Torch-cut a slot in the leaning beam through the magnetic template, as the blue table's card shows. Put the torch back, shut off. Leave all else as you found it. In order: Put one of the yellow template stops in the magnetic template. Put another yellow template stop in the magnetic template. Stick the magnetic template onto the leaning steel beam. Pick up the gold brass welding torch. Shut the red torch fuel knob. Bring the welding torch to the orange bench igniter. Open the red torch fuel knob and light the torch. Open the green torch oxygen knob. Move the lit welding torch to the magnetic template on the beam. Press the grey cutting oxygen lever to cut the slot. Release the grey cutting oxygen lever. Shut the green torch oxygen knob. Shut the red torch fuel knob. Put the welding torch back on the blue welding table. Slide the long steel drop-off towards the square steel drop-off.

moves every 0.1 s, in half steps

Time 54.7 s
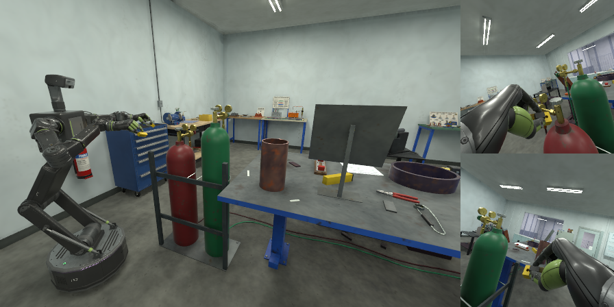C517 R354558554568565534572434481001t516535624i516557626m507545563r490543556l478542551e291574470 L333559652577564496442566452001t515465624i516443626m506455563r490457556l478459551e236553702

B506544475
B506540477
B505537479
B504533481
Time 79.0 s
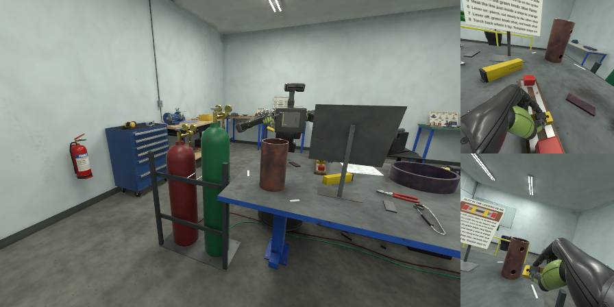C517 R576558614508565424457434439001t515535624i516557625m507545563r490543556l478542551e523574702 L668616588432570524535502594003t518468624i517444625m506455562r490457556l478459551e746571663

L506492503t499507500i499490500m500500502r500501501l500501501
L513466502t498510500i498484500r500501502l501502503
L519430501497496499500t498507500i498486500m500501507r500502506l501502505
L523408503494494497500t498502500i499494500m500500506r500501504
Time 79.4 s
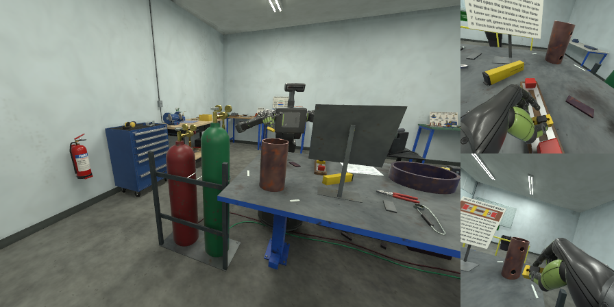C517 R576559613508565424457434439001t515535624i516557625m507545563r490543556l478542551e523574703 L669612587433570524534501594017t517476624i516433625m506455564r490458557l478460552e749567664

L520408511485486495500i499500500m500500506r500503504
L513416518480478493500m500500505r500502503l500499503
L508430523477476492500i500502500m500501504r500502503e537444529
L504442523477476492500t500499500r500500502l500500503e533448530
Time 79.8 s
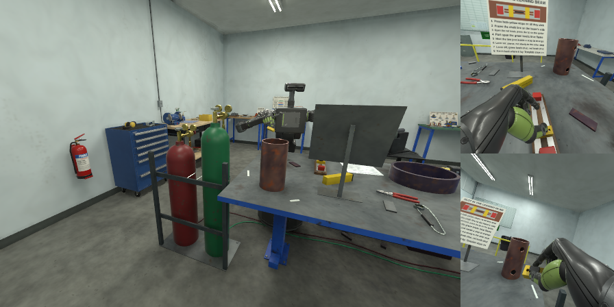C517 R576558614508564424457434439001t515535624i516557625m507545563r490543556l478542551e522573703 L674592589435576504521513597018t515476624i515430625m507456573r490461563l479460557e758556670

L502452524477476492500m500500502r500500502
L502456524477476492500r500499501
L502454524475476493500r500499501l500500501
L501456522475474493500r500499501
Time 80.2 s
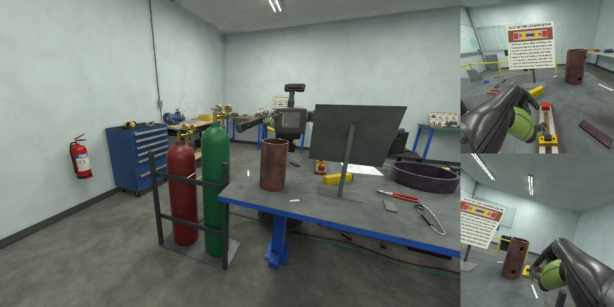C517 R576558614508565424457434439001t515535624i516557625m507545563r490543556l478542551e523574702 L674583593440578482507527596017t515476624i515430625m507456574r490461565l479461559e763552676

L501454522474474492500
L501454522474474492500
L500456521475474493500
L500458521477476492500
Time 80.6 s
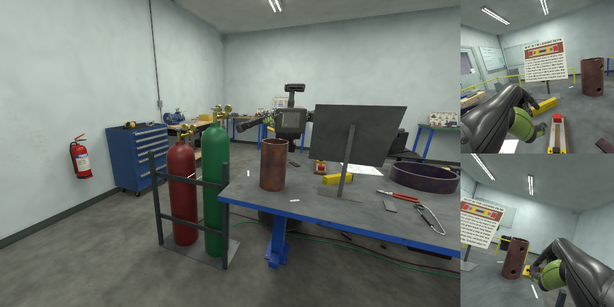C517 R576558614508565424457434439001t515535624i516557625m507545563r490543556l478542551e523574702 L675572597452575454489547588017t515476624i515431625m507456574r490460566l478461560e763553677

L500460521479478491500
L501464518480480493500
L500470516484484496500
L499474514486486496500
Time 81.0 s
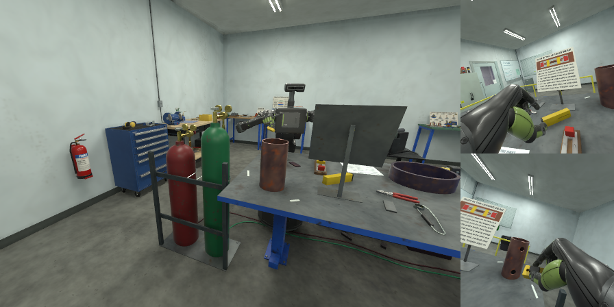C517 R576558614508565424457434439001t515535624i516557625m507545563r490543556l478542551e523574702 L675565599463570438480559578017t515476624i515431625m507456574r490460566l478461560e760554673

L500478512488488495500
L500484509491490496500
L501490506495494499500
hold
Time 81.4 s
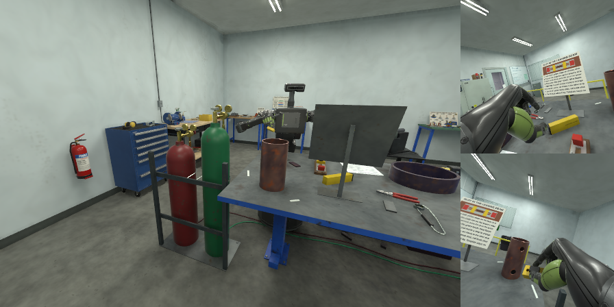C517 R576558614508565424457434439001t515535624i516557625m507545563r490543556l478542551e523574702 L676561601470565430475565571017t515476624i515431625m507456574r490460566l478461560e758554671

hold
hold
hold
L499500503
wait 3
Lt500501500i500499500
Lt499507502i501491502m499499507
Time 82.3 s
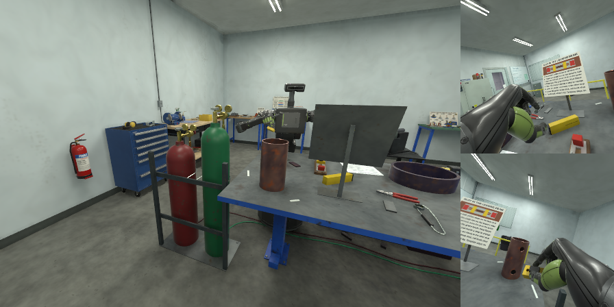C517 R576558614508565424457434439001t515535624i516557625m507545563r490543556l478542551e523574702 L676561601470565430475565571017t515476624i515430625m507456574r490460566l478461560e758554670

Lt499520502i503480502m498488532
Lt500530500i506470500m498462547
Lt501529498i507474498m499448542
Li506483497m502450521
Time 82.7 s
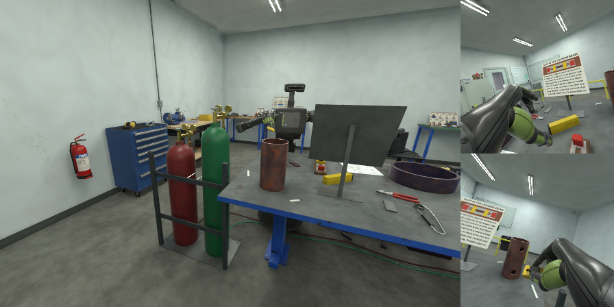C517 R576558614508565424457434439001t515535624i516557625m507545563r490543556l478542551e523574702 L676561601470565430475565571075t515503625i521401626m504425621r490460566l478461560e758554670

Lt500509498m502469504
hold
hold
R492500486502506492500 L470502501507500505500t500490501i500505501m500505499e475496473
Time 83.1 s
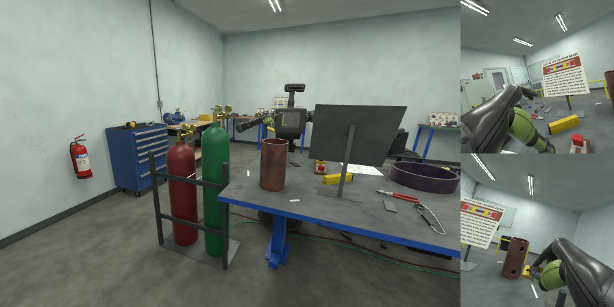C517 R576558614508565424457434439001t515535624i516557625m507545563r490543556l478542551e523574702 L676561601470565430475565571096t515512623i524394624m506395625r490460566l478461560e758554670

R484502468505512481500 L440504500516500512500t500484501i500512501m500512500e450498448
R479504455508514474500 L418506498521500516500t500485501i500513501m500512500e432500437
R474504450509516472500 L409508499523498519500t500489500i500511500m500513500e425502437
R473502449508518470500 L406508501523498519500t500494500i500509500m500505500e418504441
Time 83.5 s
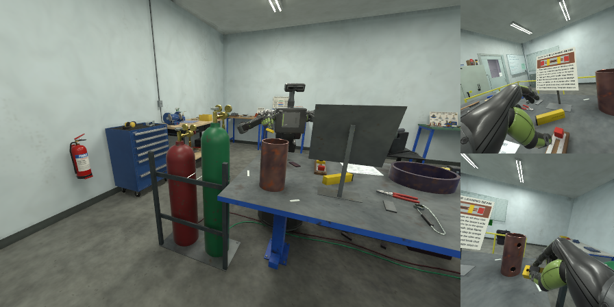C517 R572560604512567427440446440001t515535624i516557625m507545563r490543556l478542551e527575696 L660563600463570439468552579073t515496624i524408626m506408625r490460566l478461560e745554658

R474504450508518470500 L405508503524500521500i500504500m500505500e416506449
R475500452508518470500 L407506502524500521500i500504500m500504500
R477504451510518469500 L406508501525500520500t500494500i500501500m500503500
R477502451509518472500 L409508499523500519500t500499500i500502500m500502500
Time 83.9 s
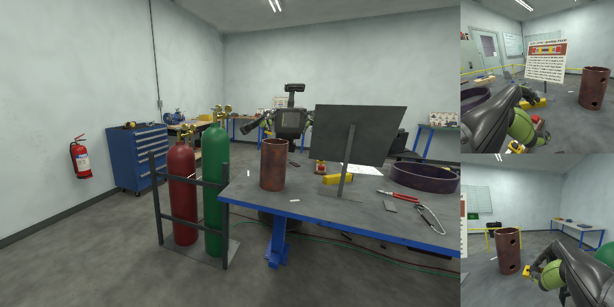C517 R566561593519569430422467446001t515535624i516557625m507545563r490543556l478542551e533576688 L638566600452573452461531587063t515491624i524414626m506414625r490460566l478461560e726556648

R477502451507518473500 L414508499523500519500t500501500e418508478
R480502456508516474500 L422506501520498519500e431506484
R481502463508514477500 L432504502516498516500e438506489
R485500469505512481500 L442504503514500513500e448506493
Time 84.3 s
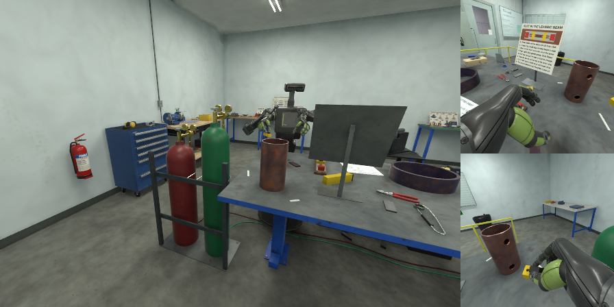C517 R561562582524570433412487455001t515535624i516557625m507545563r490543556l478542551e539574681 L620568599442573463457512590062t515492624i524415626m506414625r490460566l478461560e710557644

R489500472504510484500 L451504503513500511500
R490498478502508487500 L462502501510500510500
R494498485501506490500 L470502501508500509500
R498498492501504495500 L485500502505500504500
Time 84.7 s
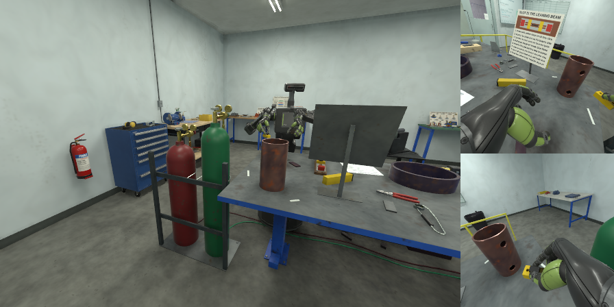C517 R559563577527569433409497460001t515535624i516557625m507545563r490543556l478542551e543572678 L611569599437571469457502590063t515492624i524415626m506414625r490460566l478461560e702559643

L497498502
hold
hold
hold
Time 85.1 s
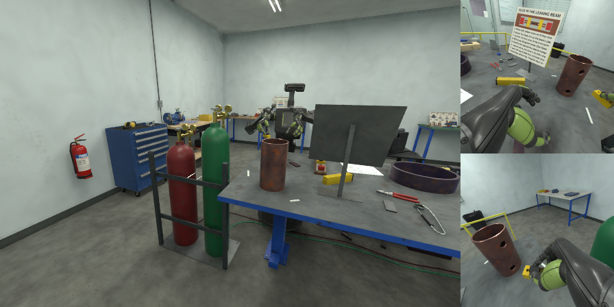C517 R559563576528569433408499461001t515535624i516557625m507545563r490543556l478542551e543572677 L609569599437571470457500590063t515492624i524415626m506414625r490460566l478461560e701559643

hold
L504498502
L505496501
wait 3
B500499503
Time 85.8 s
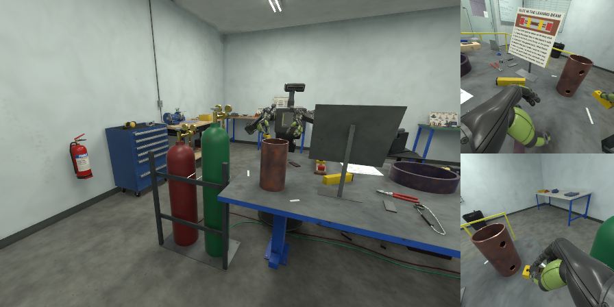C517 R559563576528569433408499461001t515535624i516557625m507545563r490543556l478542551e543572677 L610569599437571469457500590063t515492624i524415626m506414625r490460566l478461560e702559643

B498497511
L502498503 B496494523
B495490535
B493487546
